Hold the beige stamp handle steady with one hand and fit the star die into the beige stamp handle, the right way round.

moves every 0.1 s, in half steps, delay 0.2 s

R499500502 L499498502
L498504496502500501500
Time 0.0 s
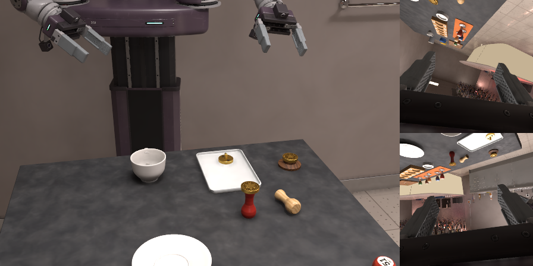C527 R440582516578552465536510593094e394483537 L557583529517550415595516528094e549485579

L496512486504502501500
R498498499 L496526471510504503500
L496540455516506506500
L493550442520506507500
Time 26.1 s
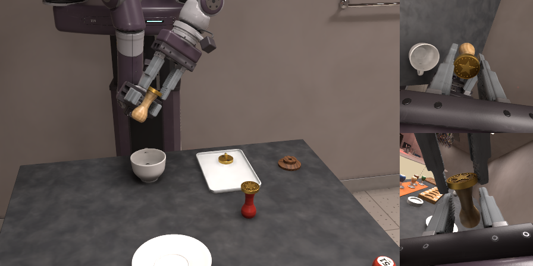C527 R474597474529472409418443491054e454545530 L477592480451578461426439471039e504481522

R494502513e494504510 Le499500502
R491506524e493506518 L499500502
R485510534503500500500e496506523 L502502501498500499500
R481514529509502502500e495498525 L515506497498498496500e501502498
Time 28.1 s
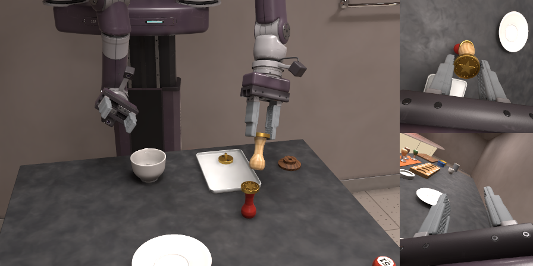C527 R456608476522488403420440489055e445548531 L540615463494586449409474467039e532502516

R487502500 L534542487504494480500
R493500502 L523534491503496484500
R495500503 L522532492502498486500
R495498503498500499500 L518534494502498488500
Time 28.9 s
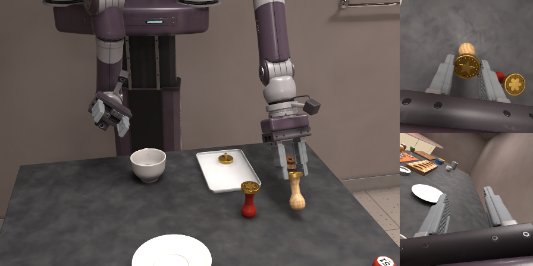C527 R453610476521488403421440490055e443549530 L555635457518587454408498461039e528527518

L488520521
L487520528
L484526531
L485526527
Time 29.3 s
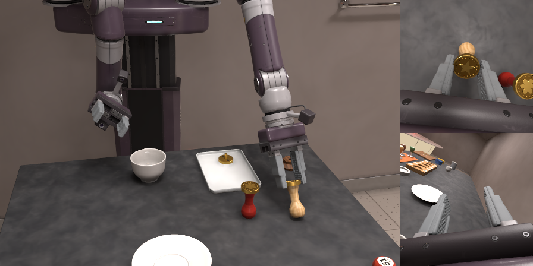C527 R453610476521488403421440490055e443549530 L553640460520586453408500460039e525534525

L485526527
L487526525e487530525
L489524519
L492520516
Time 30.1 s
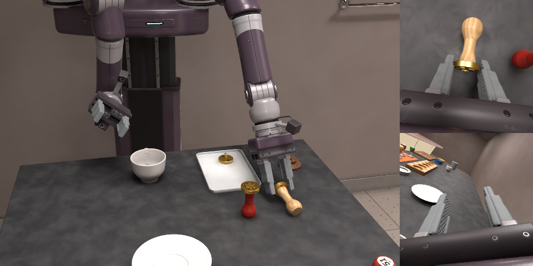C527 R453610476521488403421440490055e443549530 L550650469520586454408500460039e521545533

hold
L497500503
hold
hold
L497500503502500501521
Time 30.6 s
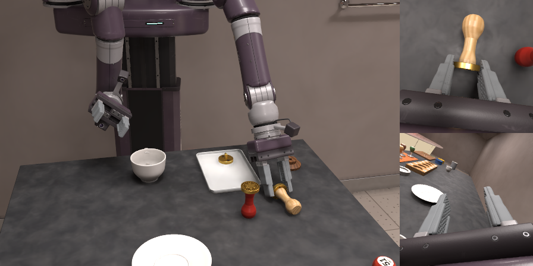C527 R453610476521488403421440490055e443549530 L549651469520586454408500461039e521546534

hold
hold
L497496500
L497492500
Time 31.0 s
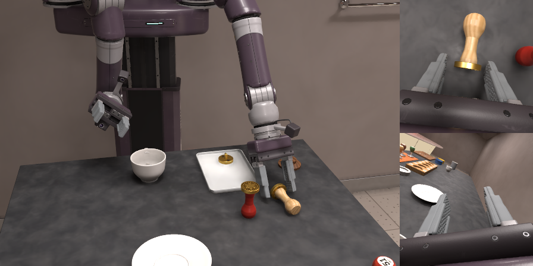C527 R453610476521488403421440490055e443549530 L549652470519587454408500460060e521545533

L499486502
L497474503
L496454505
L495438506498500499534
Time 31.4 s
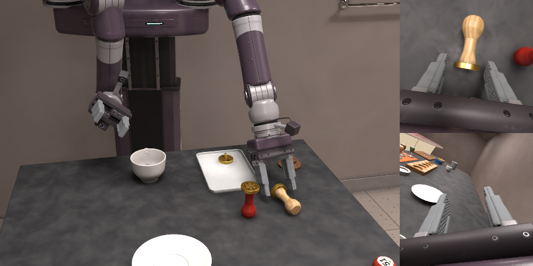C527 R453610476521488403421440490055e443549530 L549649470519587454408500461060e521542533

L492426516
L488418521
L488418524502500501500
L488428524
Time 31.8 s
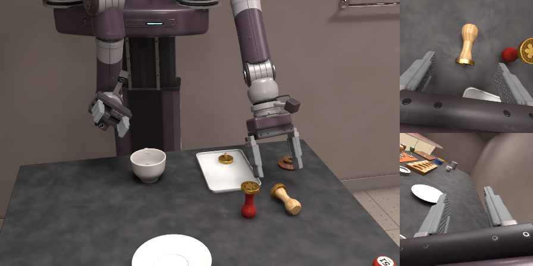C527 R453610476521487403421440491055e443550529 L548634473520586453408500460094e519528537

L489448517
L492468509
hold
hold
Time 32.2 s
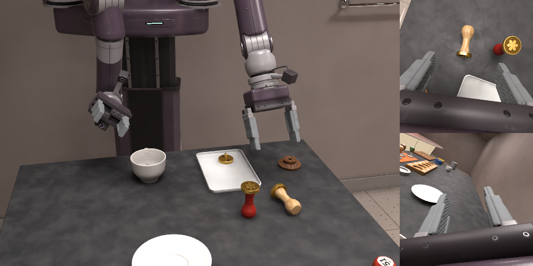C527 R453610476521488403421440491055e443550529 L546622476519587454408500461094e518516540

L497498503
hold
hold
hold
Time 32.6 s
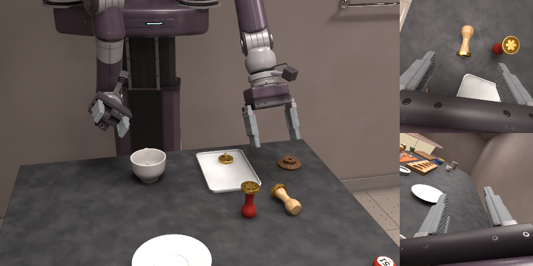C527 R453610476521488403421440490055e443549529 L546622476519587454408500461094e518515540

hold
hold
hold
hold
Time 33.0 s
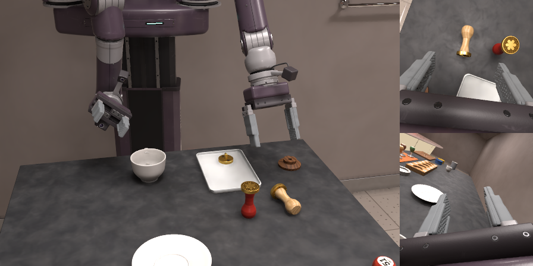C527 R453610476521488403421440490055e443549529 L546622476519587454408500461094e518515540

hold
hold
hold
hold
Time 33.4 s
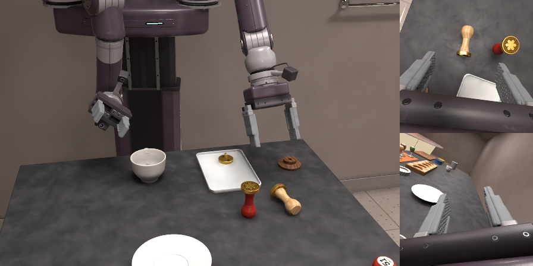C527 R453610476521488403421440490055e443549529 L546621476519587454408500461094e518515540

done
